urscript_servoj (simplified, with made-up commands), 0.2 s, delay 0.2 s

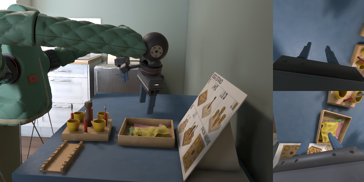R joints 126 49 -131 81 -49 85 169, 843 -425 178, -14 25 -96, -50 82 28, 63. L joints 116 40 -102 122 103 -84 79, 632 82 171, 11 1 -99, 0 -100 -1, 49. Torso joints 462. Base. Camera 993 -1277 419, -21 95 -22, 98 22 2
right: servoj([2.2036, 0.8546, -2.2820, 1.4156, -0.8587, 1.4776, 2.9468])
right: rq_move(108)
left: servoj([2.0287, 0.7000, -1.7739, 2.1219, 1.8036, -1.4596, 1.3850])
left: rq_move(142)
set_torso([0.462])
set_base([0.000, 0.000, 0.0000])

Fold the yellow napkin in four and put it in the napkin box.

right: servoj([2.3026, 0.9311, -2.2816, 1.4939, -0.9702, 1.5591, 2.9044])
right: rq_move(90)
left: servoj([2.0292, 0.7000, -1.7736, 2.1201, 1.8049, -1.4607, 1.3833])
set_torso([0.461])
set_base([0.000, 0.000, 0.0001])
